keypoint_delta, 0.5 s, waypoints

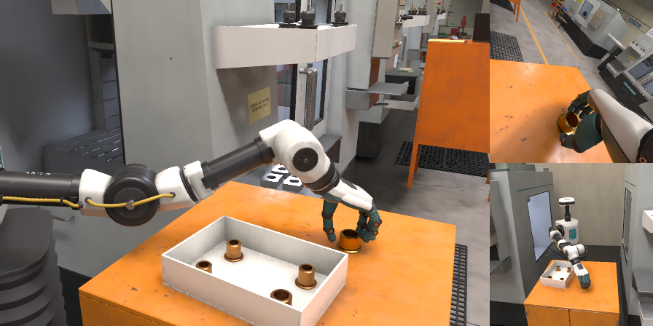R 206 420 772, 6 100 7, 97 -7 24, 45, tips 15 17 124, 21 77 126, 4 78 125, -12 76 122, -27 78 110. Camera 452, 0 34 94, 100 -1 0

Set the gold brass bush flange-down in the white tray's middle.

R500500500528498507472503494t502524495i499485497m500489498r500492500l500491500
